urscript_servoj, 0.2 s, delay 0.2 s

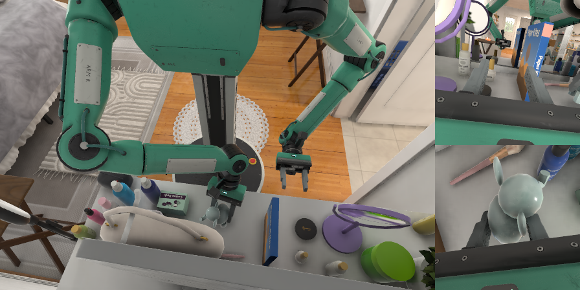R joints 69 -6 -121 95 -143 86 131, 445 105 54, 54 -11 -83, -20 -98 0, 47. L joints -36 43 -30 108 -118 -61 -39, 337 326 106, 98 0 20, 0 -100 0, 55. Torso joints 773. Camera 672 163 831, -53 -12 -84, -15 99 -5
servoj([1.2045, -0.1040, -2.1093, 1.6509, -2.4985, 1.5019, 2.2842]) # right
rq_move(147) # right
servoj([-0.6265, 0.7564, -0.5216, 1.8805, -2.0662, -1.0717, -0.6842]) # left
rq_move(129) # left
set_torso([0.773])

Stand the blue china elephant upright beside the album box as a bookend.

servoj([1.2780, -0.0976, -2.1572, 1.6889, -2.5515, 1.3317, 2.1088]) # right
rq_move(169) # right
servoj([-0.6259, 0.7557, -0.5223, 1.8787, -2.0670, -1.0722, -0.6834]) # left
